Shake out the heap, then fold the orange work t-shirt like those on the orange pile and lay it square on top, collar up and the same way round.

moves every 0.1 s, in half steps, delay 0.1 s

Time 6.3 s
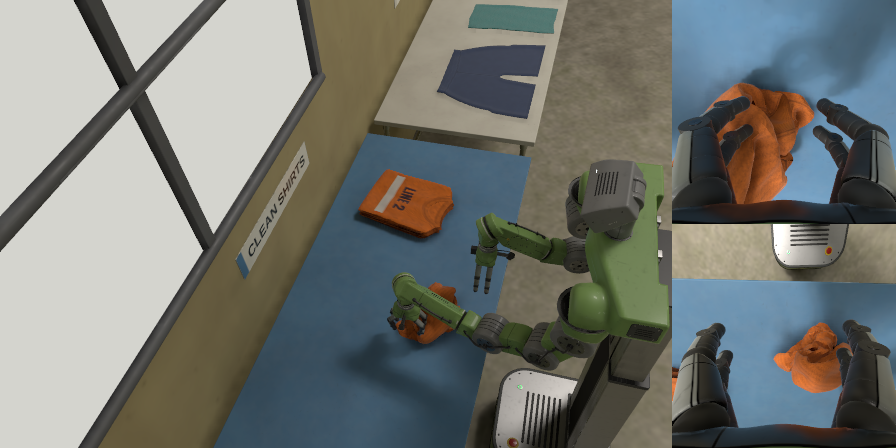C549 R576919542500600500469500405126t518426647i518574647m482574647r482426647e647885529 L506950510500600500405500531070t518542646i518456646m482456646r482542647e569893466

L502530494t500496500i500505500m500505500r500495500
L504528500t500496500i500505500m500505500r500496500
L507530503t500499500i500501500m500501500r500499500
L507530503t500493499i500512498m500512498r500489498
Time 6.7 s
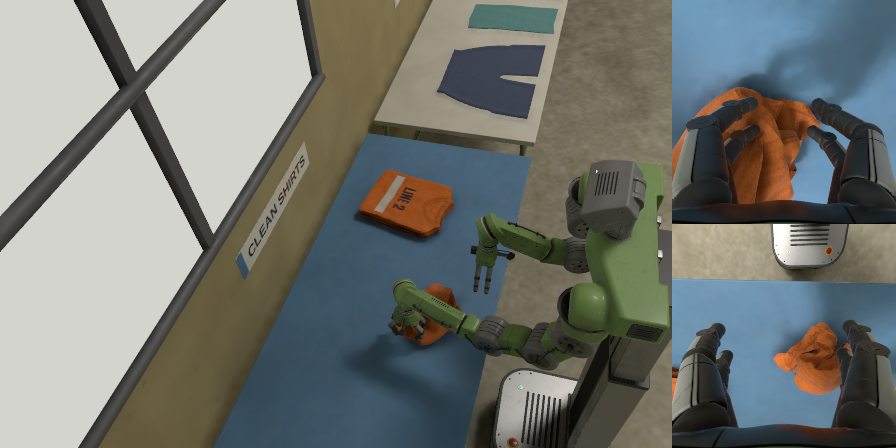C549 R576919542500600500469500405126t518426647i518574647m482574647r482426647e647885529 L506957509500600500405500531056t518537646i518464646m482464646r482536647e570895466

L506530502t500498500i500502500m500502500r500498500
L504528502t500493499i500509499m500509499r500490498
L504518502t500500501i500497501m500497501r500503501
Li500497501
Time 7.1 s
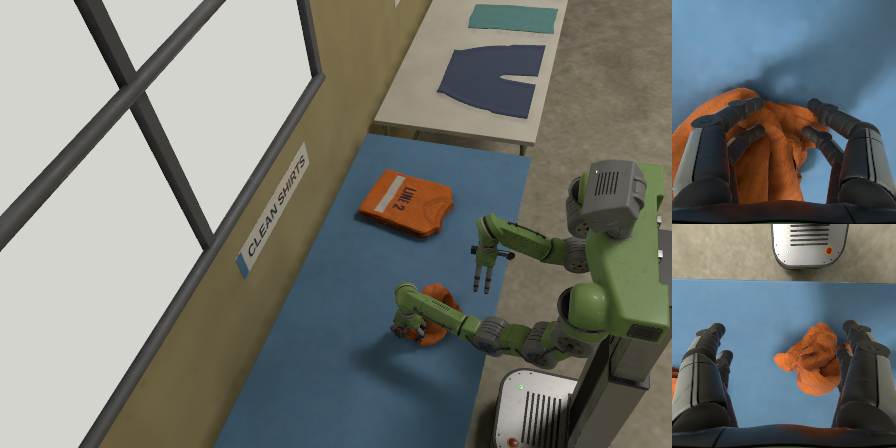C549 R576919542500600500469500405126t518426647i518574647m482574647r482426647e647885529 L507963510500600500405500531044t518532646i518471646m482470645r482529646e570896466

Li500494501m500496502
Li500495501m500496502r500502500
Lm500496502
Lm500496502
